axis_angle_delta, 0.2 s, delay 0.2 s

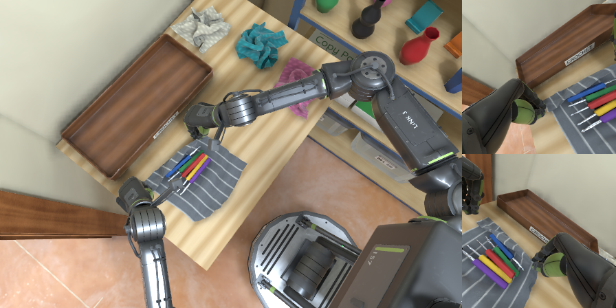R 617 -79 58, -2 21 -98, 99 17 2, 0, tips 15 39 126, 21 51 126, 4 48 126, -13 47 122, -27 49 110. L 626 133 59, -1 -12 -99, -100 9 0, 0, tips 14 -40 124, 22 -49 125, 4 -50 125, -13 -51 122, -27 -53 109. Base. Camera 375 97 933, 14 -21 -97, -81 -59 1

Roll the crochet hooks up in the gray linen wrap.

right position: 0.0 0.0 0.0; thumb: 0.1 1.9 -0.7; index: -0.1 -1.1 -0.4; middle: 0.1 -0.5 -0.3; ring: 0.0 0.0 0.0; little: 0.0 0.1 0.0
left position: 0.0 0.0 0.0; gripper: 0.0; thumb: 0.0 -0.3 -0.1; index: 0.0 -0.2 0.0; middle: 0.0 0.1 0.0; ring: 0.0 0.0 0.0; little: 0.0 0.0 0.0
base: 0.0 0.0 0.0
